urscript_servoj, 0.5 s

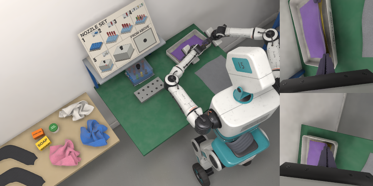R joints 102 29 -117 75 -90 49 -55, 668 -177 31, 44 11 -89, -87 -22 -45, 2. L joints 89 8 -96 73 64 -80 -7, 616 31 31, 44 11 -89, -87 -21 -45, 2. Torso joints 296. Base. Camera -368 666 1763, 45 -13 -88, -43 -90 -9
servoj([1.7758, 0.5135, -2.0477, 1.3148, -1.5691, 0.8587, -0.9599]) # right
rq_move(250) # right
servoj([1.5557, 0.1428, -1.6740, 1.2794, 1.1210, -1.3899, -0.1275]) # left
rq_move(250) # left
set_torso([0.296])
set_base([0.000, 0.000, 0.0000])

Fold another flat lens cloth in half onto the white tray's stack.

rq_move(218) # right
rq_move(218) # left
set_base([0.000, 0.000, 0.0004])
